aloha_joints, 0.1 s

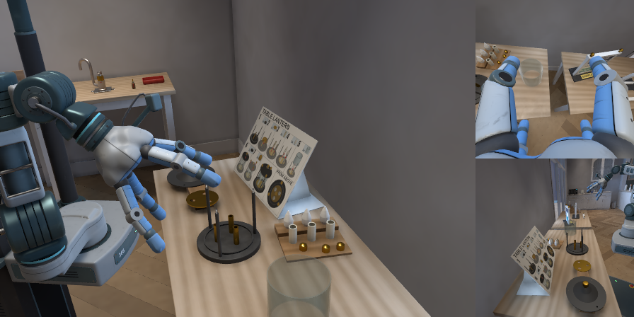R joints 88 -39 -10 95 -59 48 125, 452 -281 443, 71 7 -70, -25 -91 -34, 160, tips 0 -93 158, 93 0 158, 0 93 158, -93 0 158. Torso joints 591. Base. Camera 637 -840 785, -14 89 -43, 99 13 -5
[1.539, -0.688, -0.178, 1.652, -1.037, 0.833, 2.186, 1.00, 0.000, -0.093, 0.158, 0.093, 0.000, 0.158, 0.000, 0.093, 0.158, -0.093, 0.000, 0.158, 0.591, 0.000, 0.000, 0.000]

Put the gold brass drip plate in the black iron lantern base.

[1.536, -0.687, -0.177, 1.652, -1.033, 0.834, 2.185, 1.00, 0.000, -0.093, 0.158, 0.093, 0.000, 0.158, 0.000, 0.093, 0.158, -0.093, 0.000, 0.158, 0.591, 0.001, 0.000, 0.003]
